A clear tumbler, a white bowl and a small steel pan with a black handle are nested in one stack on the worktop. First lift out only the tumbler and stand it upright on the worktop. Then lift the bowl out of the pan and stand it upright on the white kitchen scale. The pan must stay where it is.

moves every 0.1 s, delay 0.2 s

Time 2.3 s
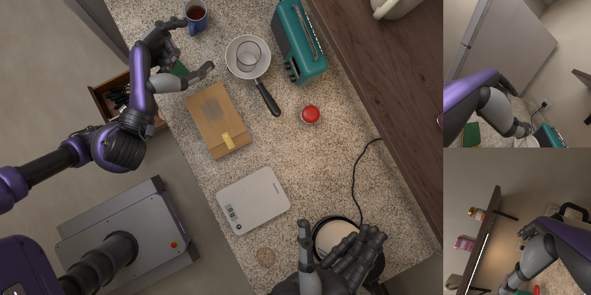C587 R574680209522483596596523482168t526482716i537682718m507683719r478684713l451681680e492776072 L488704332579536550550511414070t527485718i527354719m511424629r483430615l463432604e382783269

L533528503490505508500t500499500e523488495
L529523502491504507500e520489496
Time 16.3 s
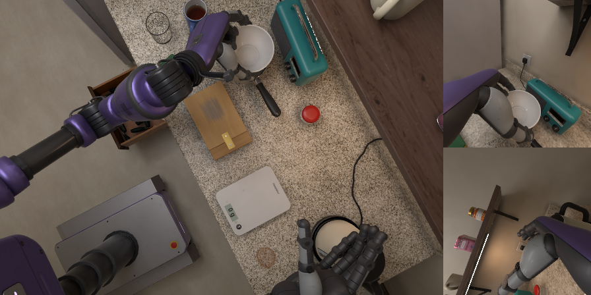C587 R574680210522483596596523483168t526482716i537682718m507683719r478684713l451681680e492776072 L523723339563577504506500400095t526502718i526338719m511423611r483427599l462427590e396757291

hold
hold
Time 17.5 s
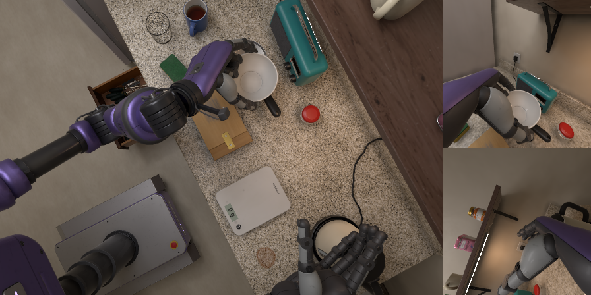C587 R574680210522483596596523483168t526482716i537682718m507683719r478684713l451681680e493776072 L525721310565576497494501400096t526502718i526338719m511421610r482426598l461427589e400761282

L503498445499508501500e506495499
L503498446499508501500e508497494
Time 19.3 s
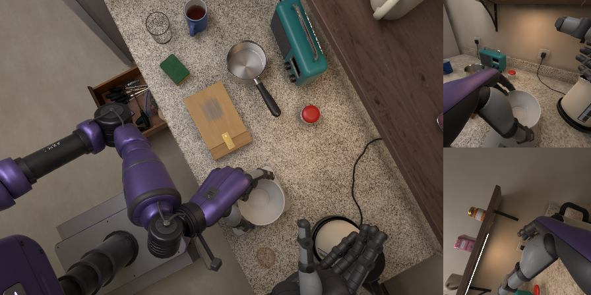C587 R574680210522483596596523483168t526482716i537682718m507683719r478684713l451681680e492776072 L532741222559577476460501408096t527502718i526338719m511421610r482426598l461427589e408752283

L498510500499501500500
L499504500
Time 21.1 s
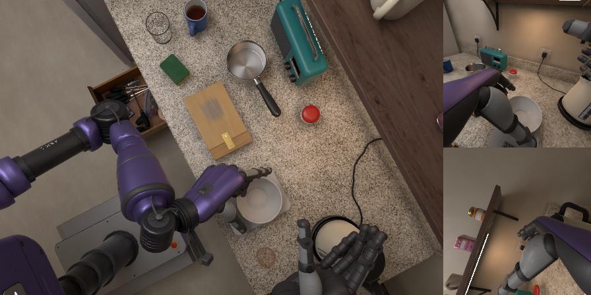C587 R574680210522483596596523483168t526482716i537682718m507683719r478684713l451681680e492776072 L526733225561575473459500409121t526518716i526320718m511423627r483430609l462432600e406751286

L478472508497501493500r500500504l501500502e484504512
L482479507498500494500r500500504l501501502e486504510
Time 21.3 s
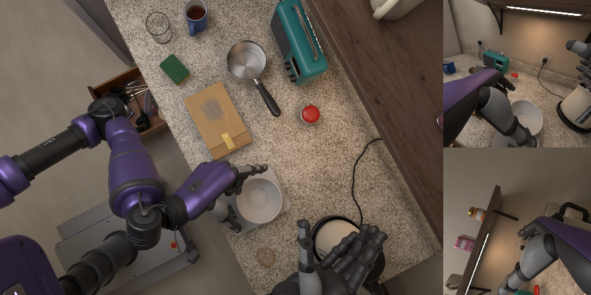C587 R573680210521483596596523483168t526482716i537682718m507683719r478684713l451681680e493776072 L521725227565570471460500409121t526518716i526319718m511424629r483430612l462431602e403751289

L487483505498500495500
L492491502
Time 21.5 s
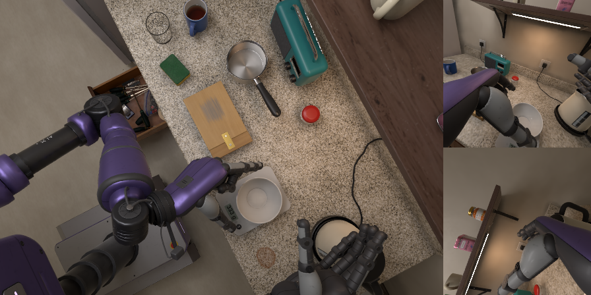C587 R574680210521483596596523483168t526482716i537682718m507683719r478684713l451681680e492776072 L517720229569566470459501409121t526519716i526319718m511423630r483430614l462431603e401751292

hold
hold
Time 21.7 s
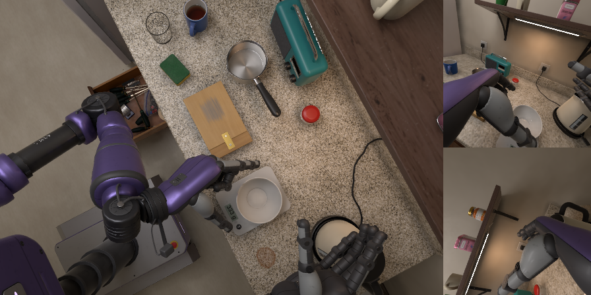C587 R574680210522483596596523483168t526482716i537682718m507683719r478684713l451681680e493776072 L516718230570564469459501409121t526519716i526319718m511423630r483430615l463432604e400752292

hold
hold
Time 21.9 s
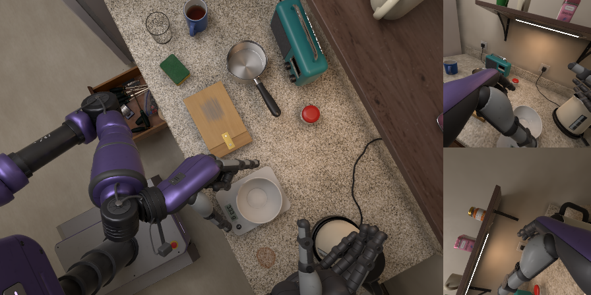C587 R574680210522483596596523483168t526482716i537682718m507683719r478684713l451681680e493776072 L516718230570565469459500409121t526519716i526319718m511423630r483430615l463432604e400752292

hold
hold
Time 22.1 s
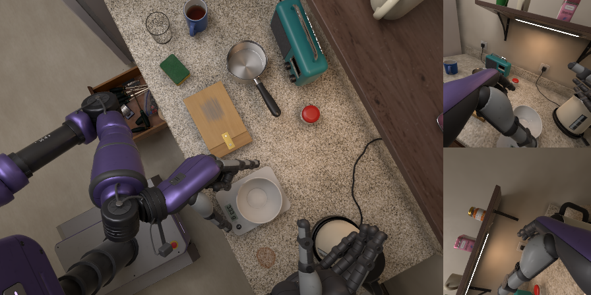C587 R574680210522483596596523483168t526482716i537682718m507683719r478684713l451681680e492776072 L516718230570565469459500409121t526519716i526319718m511423630r483430615l463432604e400752292

hold
L499499499
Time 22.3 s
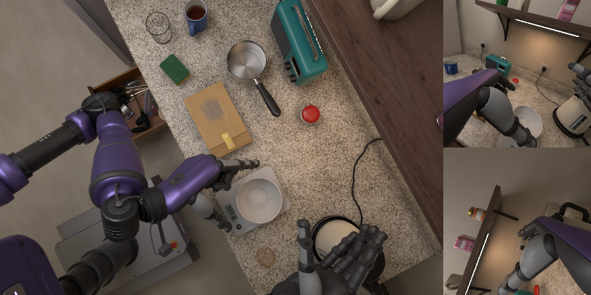C587 R574680210522483596596523483168t526482716i537682718m507683719r478684713l451681680e492776072 L516718230570565469459500409121t526519716i526319718m511423630r483430615l463432604e400752292

hold
hold
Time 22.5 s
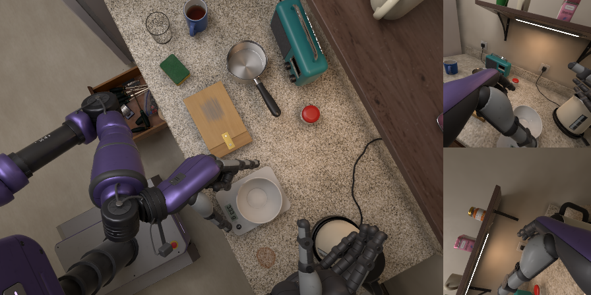C587 R574680210522483596596523483168t526482716i537682718m507683719r478684713l451681680e492776072 L516718230570565469459500409121t526519716i526319718m511423630r483430615l463432604e400752292

hold
hold
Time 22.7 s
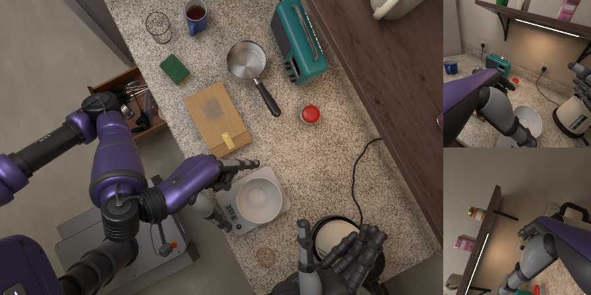C587 R574680210522483596596523483168t526482716i537682718m507683719r478684713l451681680e492776072 L516718229570565469459500409121t526519716i526319718m511423630r483430615l463432604e400752292

L499499499
hold
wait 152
done
